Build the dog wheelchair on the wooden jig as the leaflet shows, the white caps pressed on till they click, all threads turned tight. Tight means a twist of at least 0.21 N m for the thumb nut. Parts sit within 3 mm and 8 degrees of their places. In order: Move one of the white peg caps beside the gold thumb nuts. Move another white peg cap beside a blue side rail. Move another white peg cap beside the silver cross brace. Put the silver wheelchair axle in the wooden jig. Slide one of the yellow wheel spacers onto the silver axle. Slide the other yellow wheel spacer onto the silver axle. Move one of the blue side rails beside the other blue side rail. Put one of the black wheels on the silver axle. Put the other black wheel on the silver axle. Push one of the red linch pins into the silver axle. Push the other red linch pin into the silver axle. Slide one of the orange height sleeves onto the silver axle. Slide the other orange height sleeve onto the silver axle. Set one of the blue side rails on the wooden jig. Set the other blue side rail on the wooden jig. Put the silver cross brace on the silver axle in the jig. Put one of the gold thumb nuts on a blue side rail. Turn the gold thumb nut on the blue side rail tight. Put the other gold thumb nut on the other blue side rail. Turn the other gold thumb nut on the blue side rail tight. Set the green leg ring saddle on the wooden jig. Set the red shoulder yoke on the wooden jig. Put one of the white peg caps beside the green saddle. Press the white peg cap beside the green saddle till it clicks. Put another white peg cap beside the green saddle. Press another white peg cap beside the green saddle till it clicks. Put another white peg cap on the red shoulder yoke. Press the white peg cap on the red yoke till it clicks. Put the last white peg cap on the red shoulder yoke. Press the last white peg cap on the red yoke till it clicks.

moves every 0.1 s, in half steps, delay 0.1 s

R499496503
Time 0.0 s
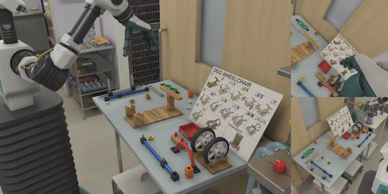C525 R491574498500600500579500561096t515488623i521606624m504606625r487607622l472604602e418580464

R512504512506496499500
R535516523518488496500
R560532538529480491500
R577542550537476489500
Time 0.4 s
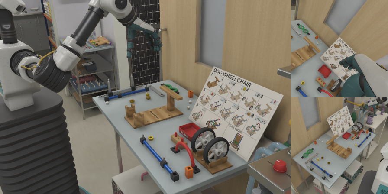C525 R495576501501600508575494565096t515488623i521606624m504606625r487607622l472604602e419581465

R586550561541476487500
R592552567540480486500
R584544555530490484500
R567518519508510483500
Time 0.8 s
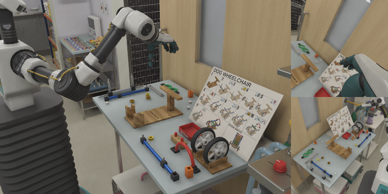C525 R513586513506593535563469571096t515488623i521606624m504606625r487607622l472604602e431595473

R546494480487526486500
R531486468481530493500
R526492476483524501500
R525500488482518509500
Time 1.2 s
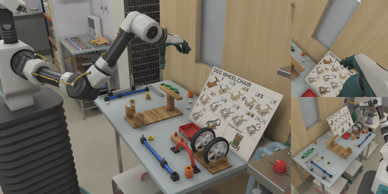C525 R524587510518594528571468563096t515488623i521606624m504606625r487607622l472604602e438601482

R520504500479512512500
R507504501477508513500
R496502497478504510500
R490498494484502508500
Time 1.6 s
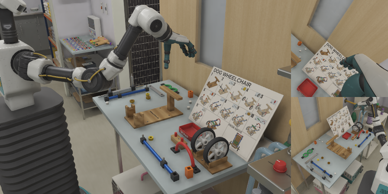C525 R528589509512598514578482560096t515488623i521606624m504606625r487607622l472604602e448600499

R490496494488502503500
hold
R494496501498500501500
hold
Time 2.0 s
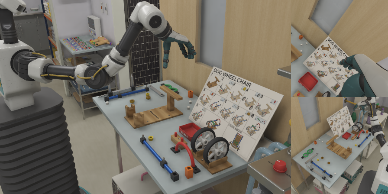C525 R527589508510599507579488561096t515488623i521606624m504606625r487607622l472604602e450598504

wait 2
R496496500
hold
Ri501500500r500495501
Rm501500500r500472499l501485506
Ri502500500m502500500r501440477l505454502
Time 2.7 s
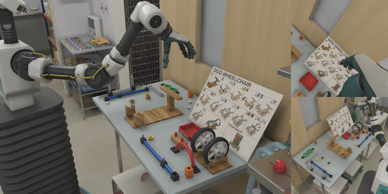C525 R527589508509599507579488561096t515488623i522606624m504606625r487604622l472604602e450598505

Rr502441452l507436478
Rr504465447l506452454
Rr502491466l504479458
Rl501499476
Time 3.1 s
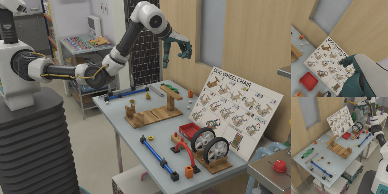C525 R527589508509599507579488561096t515488623i523606624m506606625r490540579l478540584e450598505

Rl501500495
Rr500500499l501500498 B500499502
Rl500500499 B501497510
Rl500500499 B503494523
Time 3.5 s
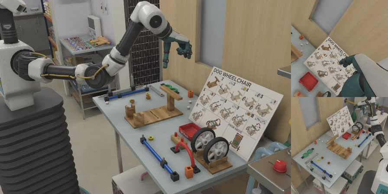C525 R527588508509599507578488561096t515488623i523606624m506606625r490540567l479538562e450598505

Rl500501499 B504490537
R502500504 B505486549
B507483559
Rl500500499 B508481566
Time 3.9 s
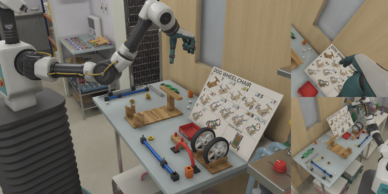C525 R535588525509599509572488569096t515488623i523606624m506606625r490540566l479539560e460598514

B508480571
B509479575
B509479574
B509480571
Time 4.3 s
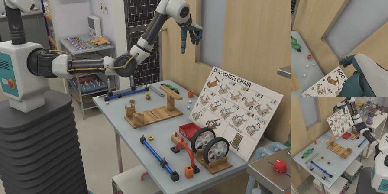C525 R549588568506599510553488584096t515488623i523606624m506606625r490540566l478539560e479598543

B508482567
B507484559
B505486550
B504489538
